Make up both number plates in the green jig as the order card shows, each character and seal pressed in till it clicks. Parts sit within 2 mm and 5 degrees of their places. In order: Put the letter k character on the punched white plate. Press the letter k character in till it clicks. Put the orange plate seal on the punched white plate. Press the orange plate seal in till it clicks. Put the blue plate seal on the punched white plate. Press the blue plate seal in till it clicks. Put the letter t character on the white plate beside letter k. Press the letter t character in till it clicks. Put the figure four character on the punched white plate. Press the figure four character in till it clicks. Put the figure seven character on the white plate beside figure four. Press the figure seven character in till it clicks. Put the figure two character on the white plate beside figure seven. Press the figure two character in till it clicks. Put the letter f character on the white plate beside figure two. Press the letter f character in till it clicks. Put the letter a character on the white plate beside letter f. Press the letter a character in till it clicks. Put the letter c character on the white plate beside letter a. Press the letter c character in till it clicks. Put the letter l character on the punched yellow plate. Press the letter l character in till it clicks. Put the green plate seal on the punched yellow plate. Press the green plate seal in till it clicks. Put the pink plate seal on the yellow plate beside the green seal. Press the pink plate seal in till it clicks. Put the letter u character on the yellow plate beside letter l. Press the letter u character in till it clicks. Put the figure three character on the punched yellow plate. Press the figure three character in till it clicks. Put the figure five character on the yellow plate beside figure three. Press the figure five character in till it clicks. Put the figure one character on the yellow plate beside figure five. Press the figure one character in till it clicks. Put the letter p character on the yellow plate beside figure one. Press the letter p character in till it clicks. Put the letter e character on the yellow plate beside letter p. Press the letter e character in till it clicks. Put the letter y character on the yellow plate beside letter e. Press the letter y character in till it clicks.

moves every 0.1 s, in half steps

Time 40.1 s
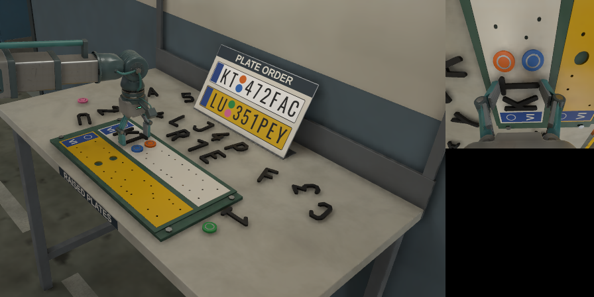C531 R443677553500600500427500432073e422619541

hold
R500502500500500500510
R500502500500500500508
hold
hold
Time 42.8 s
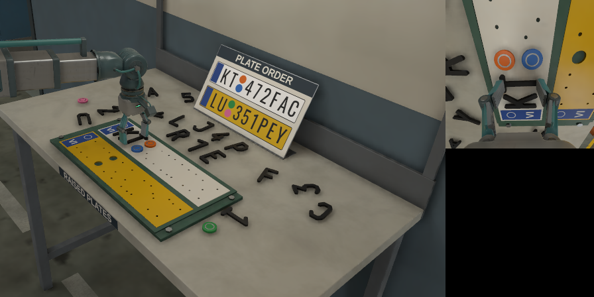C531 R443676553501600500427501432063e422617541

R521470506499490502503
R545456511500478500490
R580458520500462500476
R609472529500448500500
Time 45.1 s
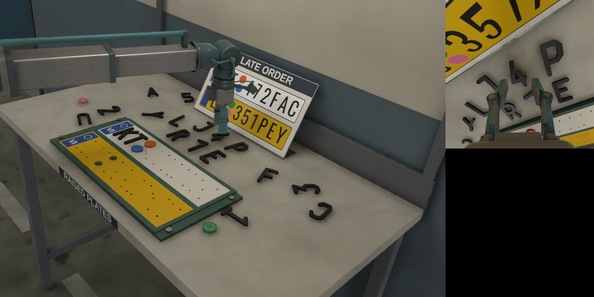C531 R507671570500600500526500403047e484613559

R502534505500498500500
R503534503
R501530503
R502524501
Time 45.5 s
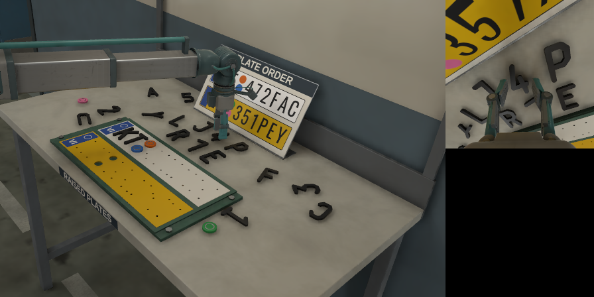C531 R507676571500600500527500404046e485618560

R500516500
hold
hold
R500500500500500500460
R500500500500500500460
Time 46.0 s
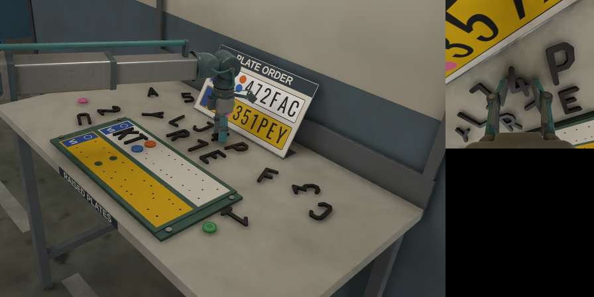C531 R507678571500600500527500404047e485620560

R500500500500500500460
hold
R500500500500500500460
hold
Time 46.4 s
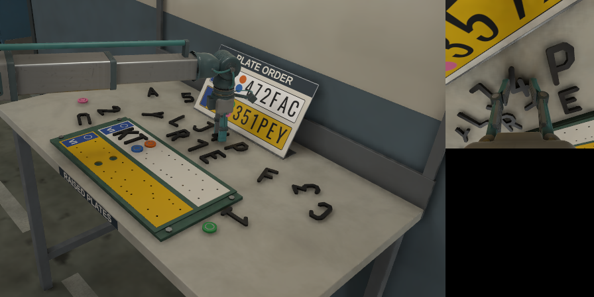C531 R507678571500600500527500404037e485620560

hold
hold
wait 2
R500478500
R496458499
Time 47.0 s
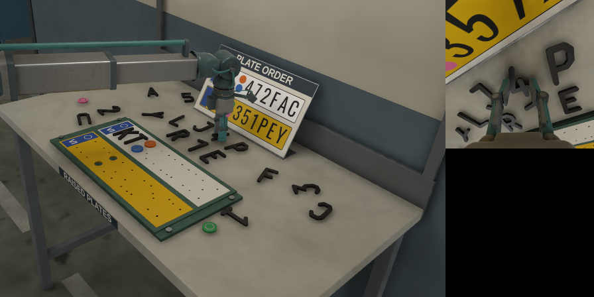C531 R507678571500600500527500404037e485619560

R480448486
R457452468500498500500
R425466443500496500500
R401476423500494500500
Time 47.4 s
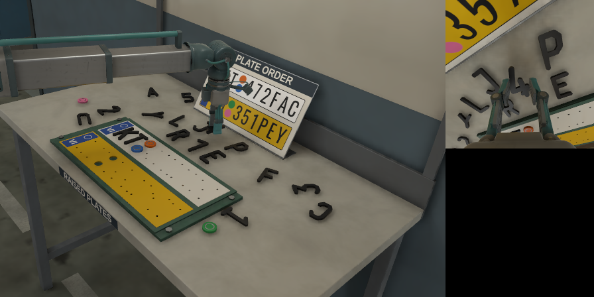C531 R501670567500600500528500404037e479612556

R382488407500492500500
R371494401500492500500
R366500399500492500500
R367502399500492500500
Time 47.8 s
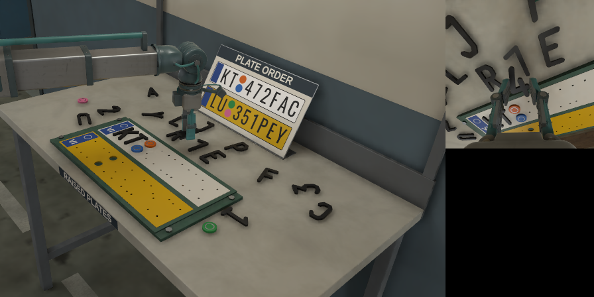C531 R480668551501600501532500405037e457611540

R383510410499492502500
R404516426
R433518451497496501500
R458516469
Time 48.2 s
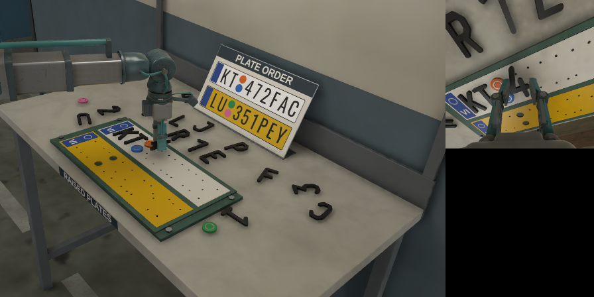C531 R463670537500600500536500407037e439613527

R481510484
hold
hold
hold
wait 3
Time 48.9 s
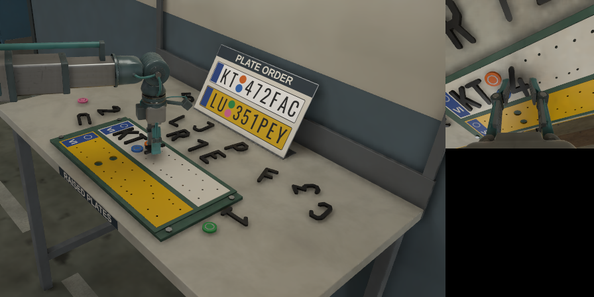C531 R460671535500600500536500407037e437614526

R498508499
R497516501500498500500
R497520501
R498518499
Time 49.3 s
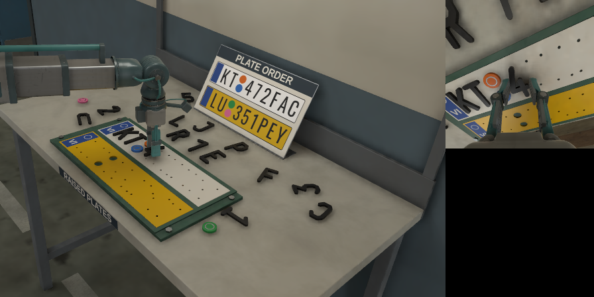C531 R460674535500600500537500407037e437615526

R500514500
R500512500
R500508500
hold
R500504500
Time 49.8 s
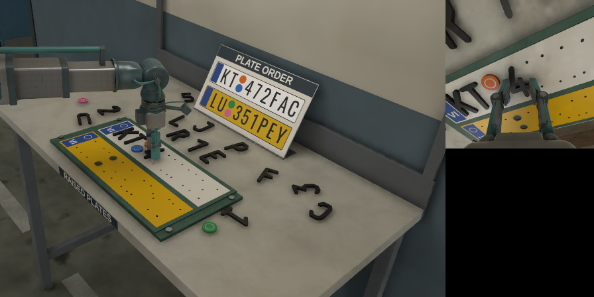C531 R460675535500600500537500407037e437617526

hold
hold
R500504500500500500510
R500504500500500500508
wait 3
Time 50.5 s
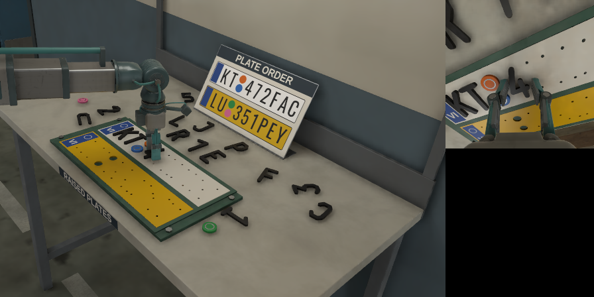C531 R460676535500600500537500407045e437618526

hold
R500496500
R500488500
R499484502
R498488506
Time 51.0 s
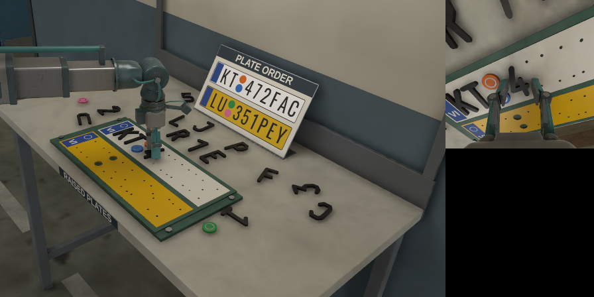C531 R460674535500600500537500407045e437616526

R497494507
hold
R499500504
R499500502500500500475
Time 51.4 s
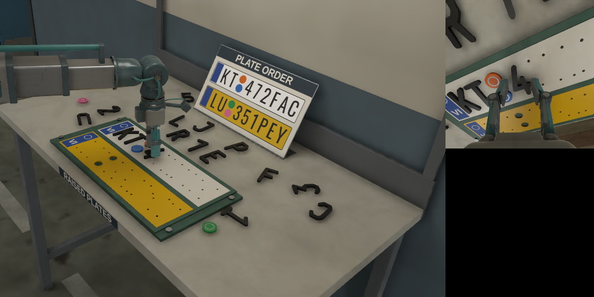C531 R459674536500600500537500407045e436616527

hold
hold
hold
hold
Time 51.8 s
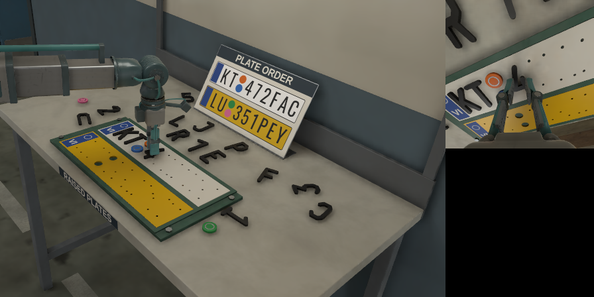C531 R459674536500600500537500407022e436616527

hold
R500502500
R500506500
R500514500
R500524500
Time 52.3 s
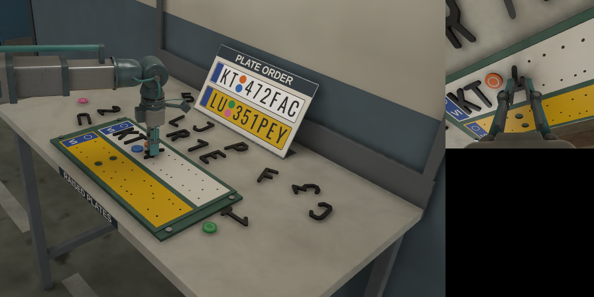C531 R459674536500600500537500407020e436616527

R500534500
R500534500
hold
hold
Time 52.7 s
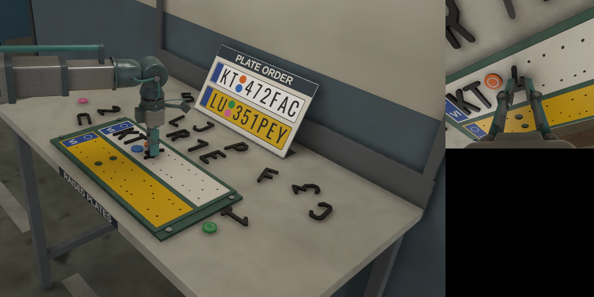C531 R459674536501600499537499407020e436617527

R500510500502500501503
R502490501502502501500
R512478507502512501500
R528472517502524501540
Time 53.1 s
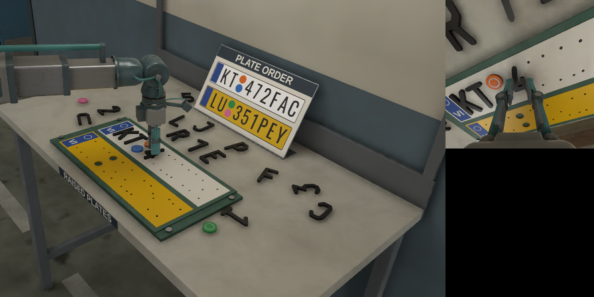C531 R460673537500600500534499406025e437615527

R547476529502542501540
R565486538500556500540
R577494545500568500540
R584496548500572500529
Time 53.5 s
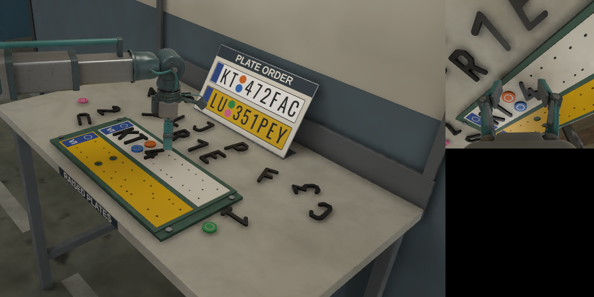C531 R469670542500600500507500400067e446613532

R586498550500576500500
R586500550501574498500
R575506544501568498500
R564512535501556498500
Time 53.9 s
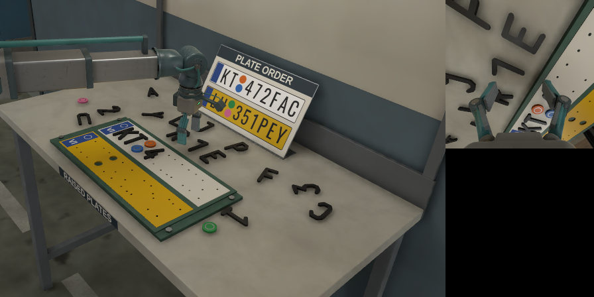C531 R484670550500600500464500407083e461613541

R544516526500540500500
R528514515500524500500
hold
R506504502
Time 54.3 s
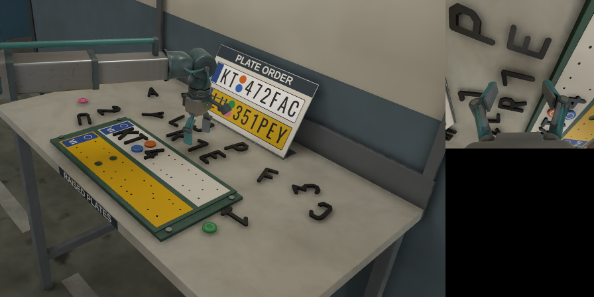C531 R490672554500600499447500415083e467615544

hold
hold
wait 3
R499512502
R501524503500502500500
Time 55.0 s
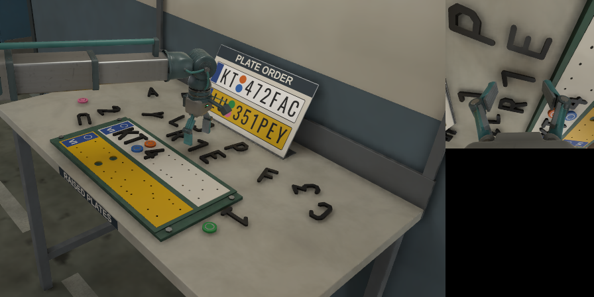C531 R490673554500600500447500415083e467615544

R501532503
R502534501
R500528500
R500522500
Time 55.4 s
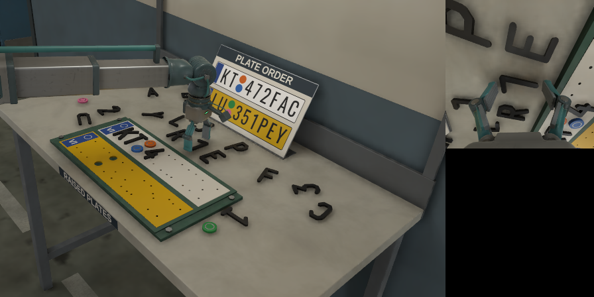C531 R490679554500600500447500415083e467620544

R500514500
hold
hold
R500502500500500500460
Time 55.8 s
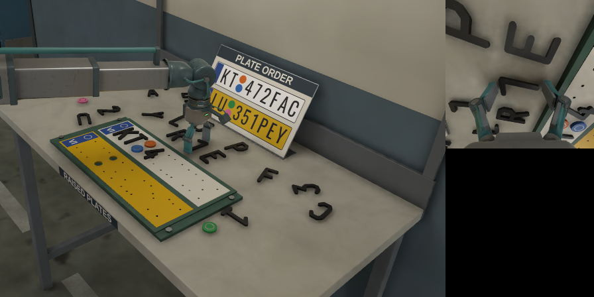C531 R490680554500600500447500415083e467621544

R500500500500500500460
R500500500500500500460
R500500500500500500460
R500500500500500500490
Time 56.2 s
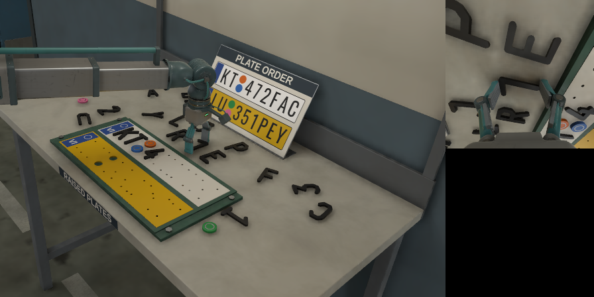C531 R490680554500600500447500415073e467622544

R500500500500500500490
R500500500500500500490
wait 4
R500480500
R499458497
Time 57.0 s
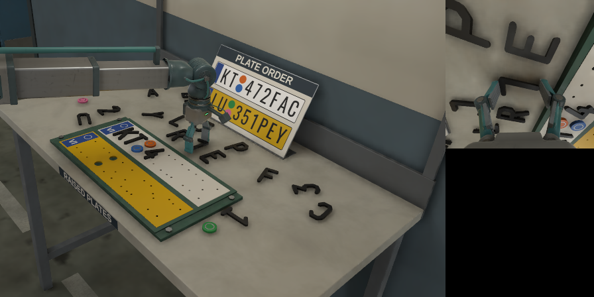C531 R490680554500600500447500415073e467621544

R488448487500504500500
R474450468500508500500
R453464445500516500500
R435476425500520500500
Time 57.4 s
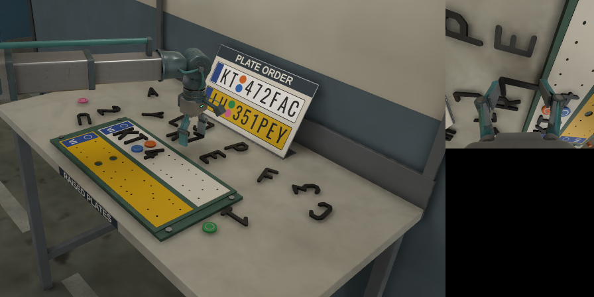C531 R486671550500600500443500418073e463614540

R423486412500524500500
R418494406500526500500
R426506414500524500500
R438516429500520500500
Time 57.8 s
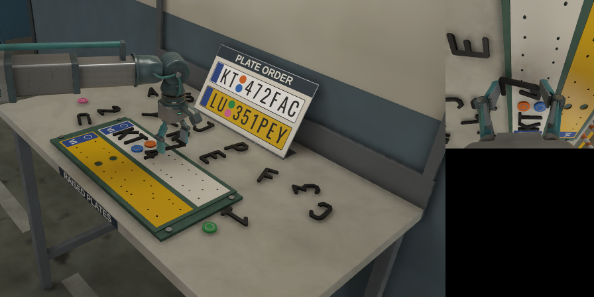C531 R472670533501600500431500428073e450613526

R457520449500514500500
R474518468500510500500
hold
hold
